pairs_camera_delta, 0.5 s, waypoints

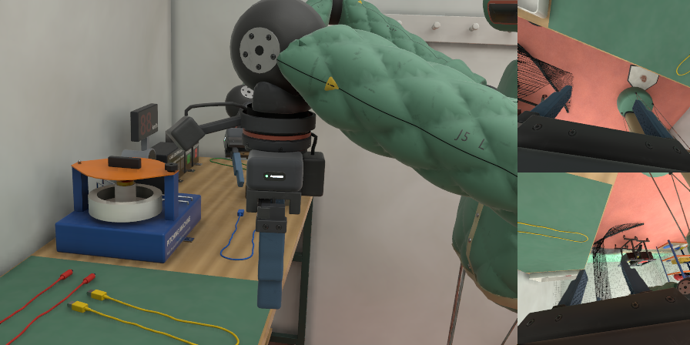R -3 15 1238, 14 82 -55, 97 1 26, 61. L 12 91 581, -3 96 26, 4 -26 96, 110. Base. Camera 572, 3 -96 -26

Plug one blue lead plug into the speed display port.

R: position x=+4 y=+64 z=+169 rotation rx=+34.7 ry=+1.9 rz=+1.0 grip=-8 | L: position x=+0 y=-1 z=+1 rotation rx=-0.1 ry=+0.0 rz=+0.0 | base forward=+0 left=+0 turn_left=+0.0
